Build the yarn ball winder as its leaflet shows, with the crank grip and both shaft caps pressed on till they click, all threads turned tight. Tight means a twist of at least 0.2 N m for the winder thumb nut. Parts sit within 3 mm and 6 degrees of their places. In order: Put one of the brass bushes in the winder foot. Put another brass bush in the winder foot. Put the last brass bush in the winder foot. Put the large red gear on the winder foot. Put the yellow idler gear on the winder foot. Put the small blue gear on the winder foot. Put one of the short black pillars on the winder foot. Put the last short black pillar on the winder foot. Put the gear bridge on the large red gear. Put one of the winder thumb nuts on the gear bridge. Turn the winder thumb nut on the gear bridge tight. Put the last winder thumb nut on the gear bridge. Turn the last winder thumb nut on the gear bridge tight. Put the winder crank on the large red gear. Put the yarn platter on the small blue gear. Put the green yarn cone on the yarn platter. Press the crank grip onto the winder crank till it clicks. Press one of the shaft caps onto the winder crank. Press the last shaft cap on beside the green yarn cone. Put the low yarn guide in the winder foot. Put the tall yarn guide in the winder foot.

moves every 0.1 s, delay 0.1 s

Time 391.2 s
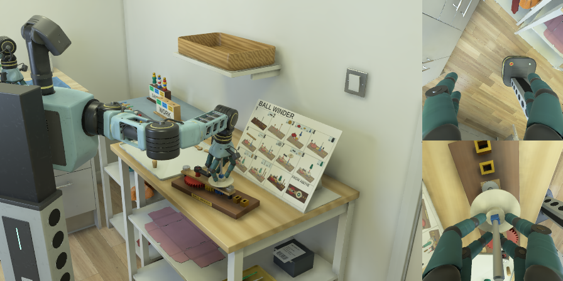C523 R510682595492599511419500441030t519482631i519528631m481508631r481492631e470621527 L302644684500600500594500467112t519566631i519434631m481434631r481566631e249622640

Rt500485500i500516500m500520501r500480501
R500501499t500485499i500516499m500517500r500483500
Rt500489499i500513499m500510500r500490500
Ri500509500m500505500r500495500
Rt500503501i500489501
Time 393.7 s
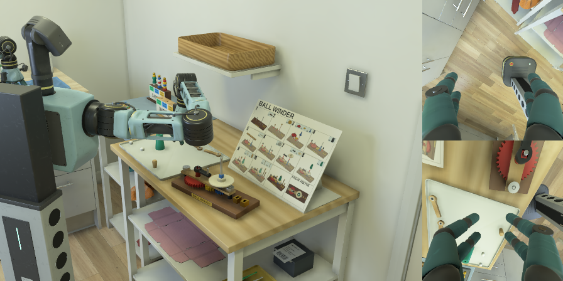C523 R472668646493600504447499415042t519471631i519529631m481529631r481470631e494629575 L302644685500600500594500467112t519566631i519434631m481434631r481566631e249622640

R450512577500472497500
R451513577500472496500
R453513575501473496500
R455515572501474496500
R460516564501476497500
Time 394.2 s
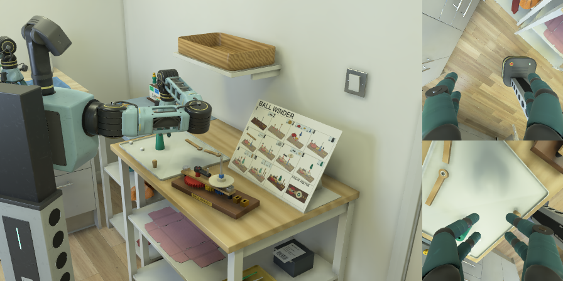C523 R454673675496600500480499402043t519471631i519529631m481529631r481470631e487633610 L302645685500600500594500467112t519566631i519434631m481434631r481566631e249622640

R466516555501479497500
R473516544501483497500
R480515534502486498500
R486515524502490498500
R491515516
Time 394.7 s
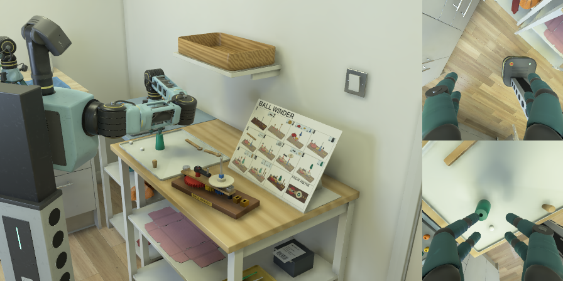C523 R442679694499600499504499400043t519471631i519529631m481529631r481470631e475634627 L302645685500600500594500467112t519566631i519434631m481434631r481566631e249622640

R495512510
R498508505
hold
hold
hold
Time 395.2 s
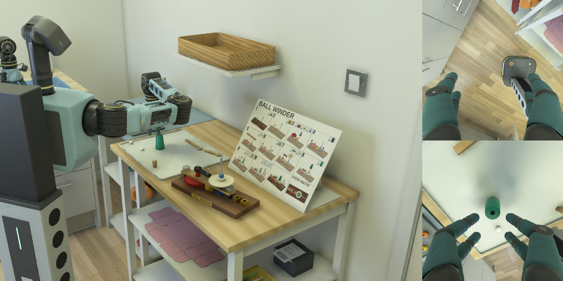C523 R441683698500600500508500400043t519471631i519529631m481529631r481470631e473635629 L302645685500600500594500467112t519566631i519434631m481434631r481566631e249622640

hold
hold
hold
R501500498
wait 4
R501506499
R502513499
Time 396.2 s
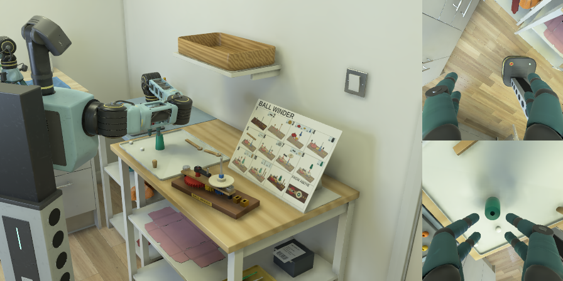C523 R441683698500600500508500400043t519471631i519529631m481529631r481470631e473635628 L302645685500600500594500467112t519566631i519434631m481434631r481566631e249622640

R502520499
R502523498
R501523498
R501522499500500500500
R501519499
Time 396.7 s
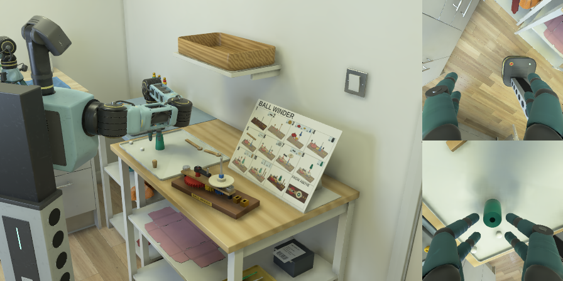C523 R441690698500600500508500400043t519471631i519529631m481529631r481470631e473638628 L302645685500600500594500467112t519566631i519434631m481434631r481566631e249622640

R500514499
R500509499
hold
hold
hold
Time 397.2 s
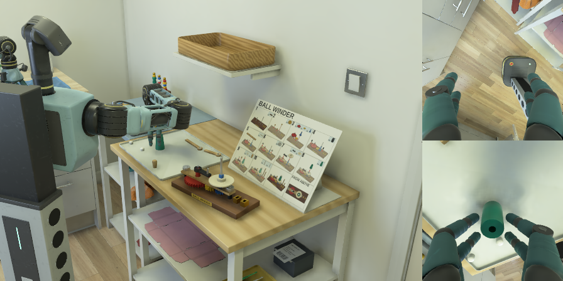C523 R441696698500600500508500400043t519471631i519529631m481529631r481470631e472640628 L302645685500600500594500467112t519566631i519434631m481434631r481566631e249622640

hold
Rt500505500i500496500m500495500r500505500
hold
Rt500505500i500496500m500495500r500505500
Rt500505500i500496500m500495500r500505500
Rt500505500i500496500m500495500r500505500
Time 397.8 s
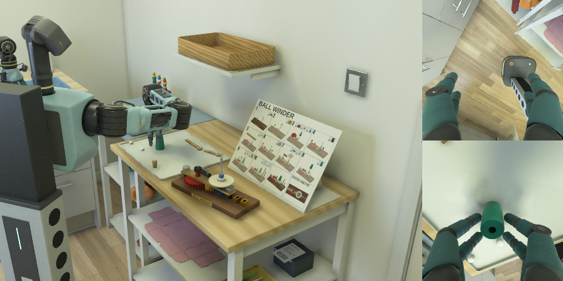C523 R441696698500600500508500400035t519475631i519526631m481525631r481475631e472640628 L302645685500600500594500467112t519566631i519434631m481434631r481566631e249622640

Rt499500500i500501500m500495500r500505500
Rt500499500m500495500r500505500
Rm500495500r500505500
Rm500495500r500505500
Rm500495500r500505500
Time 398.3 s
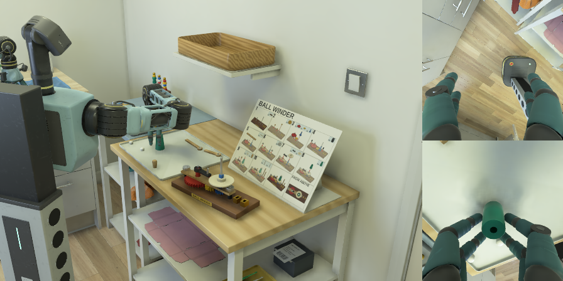C523 R441696698500600500508500400034t519476631i519527631m481518631r481482631e472640628 L302645685500600500594500467112t519566631i519434631m481434631r481566631e249622640

Rm500495500r500505500
Rm500495500r500505500
Rm500495500r500505500
Rm500495500r500505500
Rm500495500r500505500
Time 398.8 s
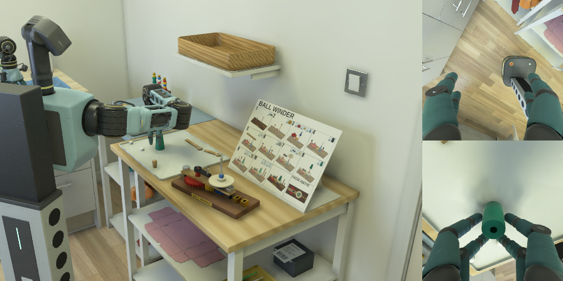C523 R441696698500600500508500400034t519476631i519527631m481511631r481489631e472640628 L302645685500600500594500467112t519566631i519434631m481434631r481566631e249622640

Rm500495500r500505500
Rt500502500i500499500m500499500r500501500
Rt500506498i500493498m500495497r500505497
Rt500509497i500487497m500490494r500510494
Rt500509497i500485496m500488494r500512494
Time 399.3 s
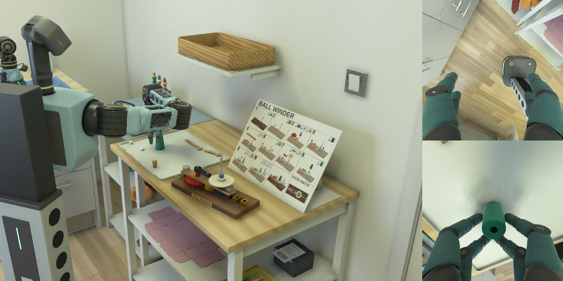C523 R441696698500600500508500400031t519478631i519526631m481506631r481493631e472640628 L302645685500600500594500467112t519566631i519434631m481434631r481566631e249622640

hold
hold
R501495499
R502490497
R505483491
R511478481
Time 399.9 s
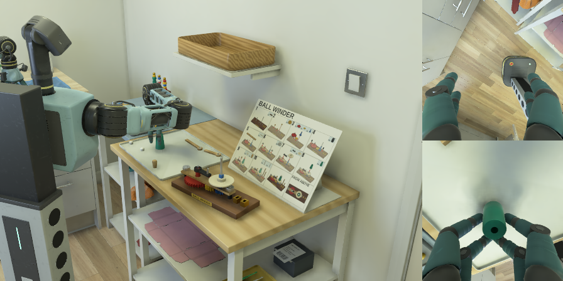C523 R441694697500600500508500400030t519479630i519525631m481506630r481494630e473640628 L302645685500600500594500467112t519566631i519434631m481434631r481566631e249622640

R520471467500503500500
R529465454500506500500
R536460443499511500500
R539458438499515501500
R541457434499518501500
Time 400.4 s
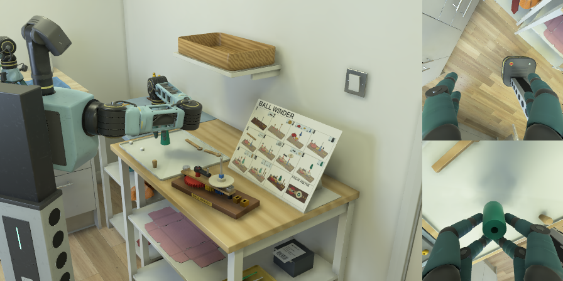C523 R450683684500600501501501400030t519479630i519525631m481506630r481494630e482636617 L302645685500600500594500467112t519566631i519434631m481434631r481566631e249622640

R541457433499519500500
R541458433499520500500
R541459432499520500500
R542461431499520500500
R543464430498520500500
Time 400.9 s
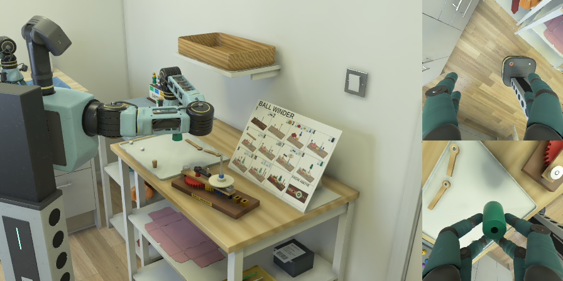C523 R466667660500600501477501403030t519479630i519525631m481506630r481494630e493630593 L302645685500600500594500467112t519566631i519434631m481434631r481566631e249622640

R543468429498520500500
R544471427498520500500
R544473427499520500500
R545474426499520500500
R545475427499520500500e476495435
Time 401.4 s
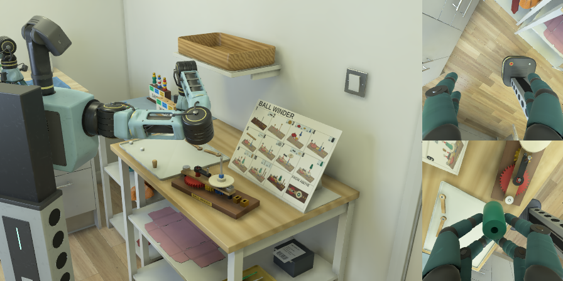C523 R484654631500600501450501413029t519479630i519525631m481506630r481494630e491624559 L302644684500600500594500467112t519566631i519434631m481434631r481566631e249622640

R544477427499519500500e472496440
R542481430499517501500e468488445
R538485434499515501500e465480450
R533490443499510500500e465474457
R527494452e467473466
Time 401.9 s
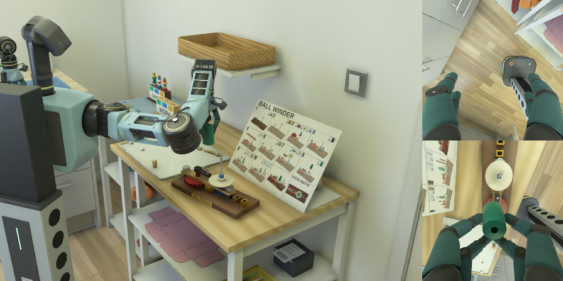C523 R498648608498600501434500425029t519479630i519525631m481506630r481494630e482622541 L302644684500600500594500467112t519566631i519434631m481434631r481566631e249622640

R519500465e474478476
R513505477e480482484
R507506487
hold
hold
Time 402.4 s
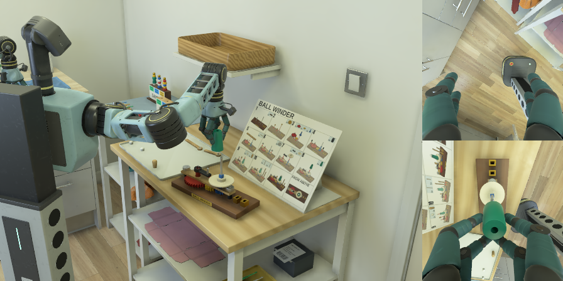C523 R505649596499600500432500427029t519479630i519525631m481506630r481494630e472613531 L302644684500600500594500467112t519566631i519434631m481434631r481566631e249622640

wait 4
R499499500
hold
hold
R499500500
R499500500
hold
hold
R503504497e497494499
R507509494e494490498
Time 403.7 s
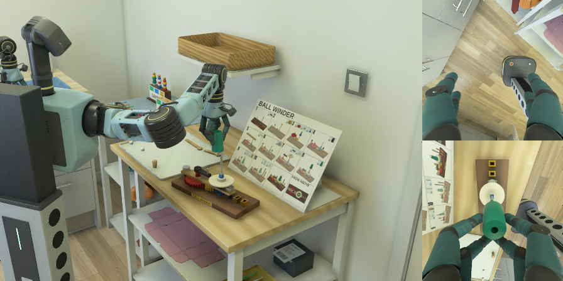C523 R505649596500600500432500427029t519479630i519525631m481506630r481494630e472613530 L302644684500600500594500467112t519566631i519434631m481434631r481566631e249622640

R509513493e493489497
R508515493e495495497
R506514495e497498498
R503514497
R501515499
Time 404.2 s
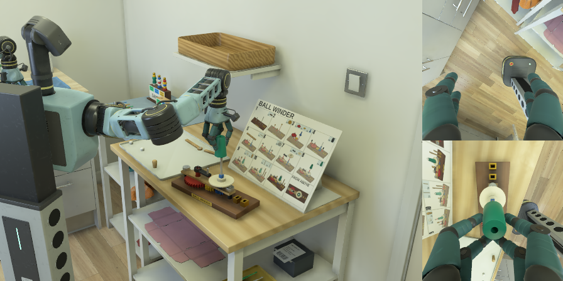C523 R508653595499600500431500427029t519479630i519525631m481506630r481494630e470611530 L302644684500600500594500467112t519566631i519434631m481434631r481566631e249622640

R500518499
R500526500
R499534499
R499537500
R499534499
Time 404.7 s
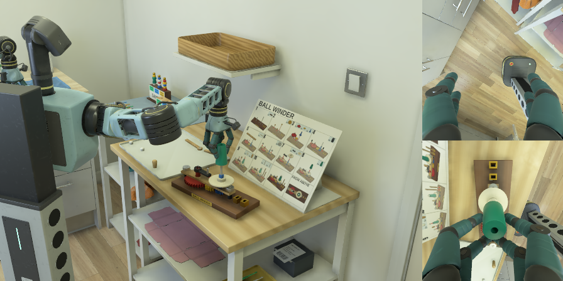C523 R508663594499600500431500427029t519479630i519525631m481506630r481494630e469611529 L302644684500600500594500467112t519566631i519434631m481434631r481566631e249622640

R499526499
R499519499
R499511500
hold
hold
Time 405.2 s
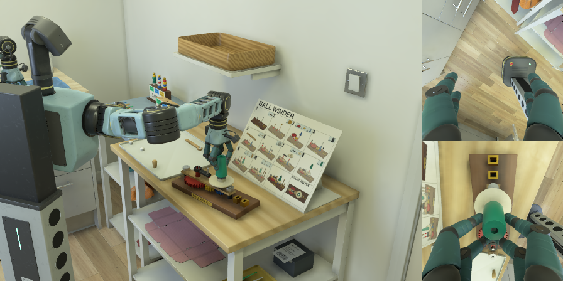C523 R508671594500600500431500427029t519479630i519525630m481506630r481494630e469611529 L302644684500600500594500467112t519566631i519434631m481434631r481566631e249622640

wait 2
R500502500
R499501499500497501500
R498501497500483501500
R497501495500467501500e497505496
R496501493500453501500e495507493
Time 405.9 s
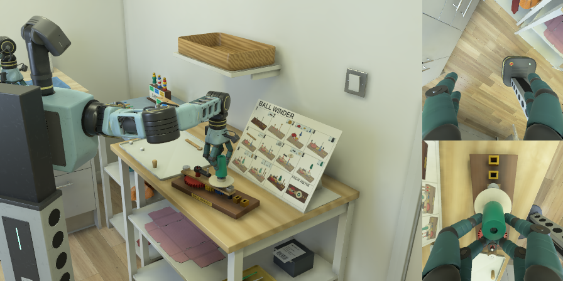C523 R508671594500600500437500422029t519479630i519524630m481506630r481494630e469611529 L302644684500600500594500467112t519566631i519434631m481434631r481566631e249622640

R496501492500445501500e494507492
R497501491500442500500e494505494
R498501490500441500500e493506493
R499501490500441500500e494506494
R500501491500446500500e495506495
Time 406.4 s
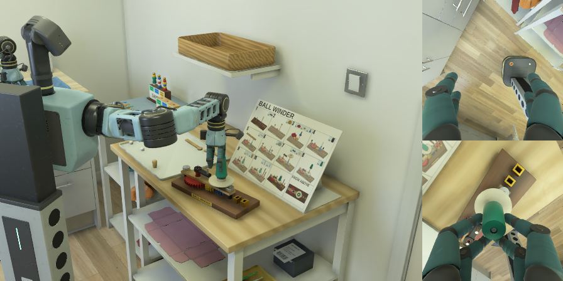C523 R507672591500600500502500400029t519479630i519524630m481506630r481494630e467613526 L302644684500600500594500467112t519566631i519434631m481434631r481566631e249622640

R500501495500468500500
R499503499500493500500
R499503501500506500500
R499502501
hold
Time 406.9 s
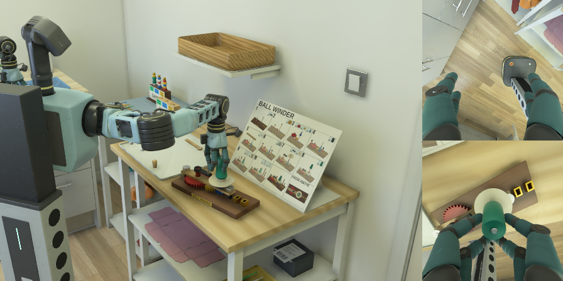C523 R507673590500600500532500405029t519479630i519524630m481506630r481494630e466614526 L302644684500600500594500467112t519566631i519434631m481434631r481566631e249622640

hold
hold
hold
R500502500
R500505500
hold
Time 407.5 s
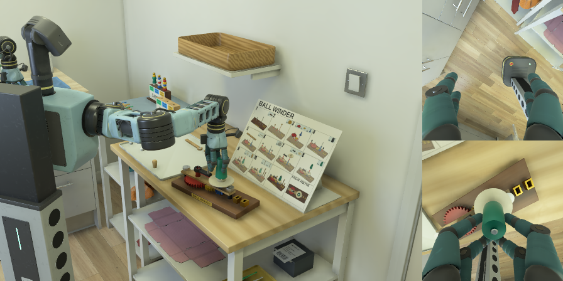C523 R507673590500600500529500404029t519479630i519524630m481506630r481494630e466614526 L302644684500600500594500467112t519566631i519434631m481434631r481566631e249622640

hold
hold
Rt500507499i500486496
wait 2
Rt500506498i500490497m500492496r500508496
Rt500502499i500496499m500497499r500503499
Rt500499500i500501500m500501500r500499500
Rt500497500i500503500m500503500r500497500
Rt500495500i500505500m500505500r500495500
